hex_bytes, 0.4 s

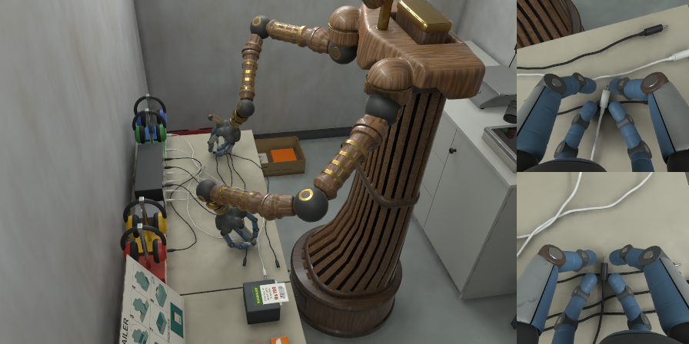R -200 1346 1824, -54 84 4, 65 38 66, 33, tips 0 -27 179, 26 0 179, 0 26 179, -27 0 179. L -25 1348 1231, 53 85 -6, 52 -38 -77, 33, tips 0 26 178, 26 0 178, 0 -26 179, -27 0 179. Base. Camera 1381, 0 63 77, 100 -1 0

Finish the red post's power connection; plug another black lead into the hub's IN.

76A88F7639A4996803D3880080080080080080080080080080080080076073273C6829D87B2D39800800800800800800800800800800800800800800800
